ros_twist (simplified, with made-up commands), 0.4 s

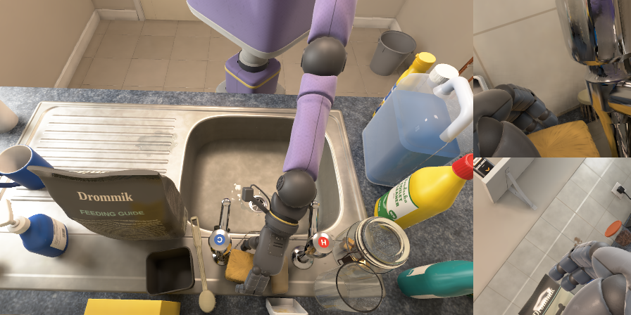R 407 -67 1285, 3 100 5, 100 -2 -8, 83, tips 17 -11 104, 26 92 107, 7 92 107. L 612 557 942, 40 -19 -90, -70 -69 -18, 69, tips 17 2 106, 26 -83 107, 7 -83 107. Camera 685 590 1521, -36 -35 -86, -72 69 2

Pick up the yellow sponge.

right_twist: {linear: {x: 0.000, y: 0.000, z: 0.000}, angular: {x: 0.00, y: 0.00, z: 0.00}}
right_gripper: {position: 0.083}
right_thumb: {thumb_x: 0.000, thumb_y: 0.000, thumb_z: 0.000}
right_index: {index_x: 0.000, index_y: 0.000, index_z: 0.000}
right_middle: {middle_x: 0.000, middle_y: 0.000, middle_z: 0.000}
left_twist: {linear: {x: 0.001, y: -0.002, z: 0.000}, angular: {x: 0.00, y: 0.00, z: 0.00}}
left_gripper: {position: 0.052}
left_thumb: {thumb_x: 0.000, thumb_y: -0.007, thumb_z: -0.001}
left_index: {index_x: 0.000, index_y: 0.008, index_z: 0.000}
left_middle: {middle_x: 0.000, middle_y: 0.005, middle_z: 0.000}
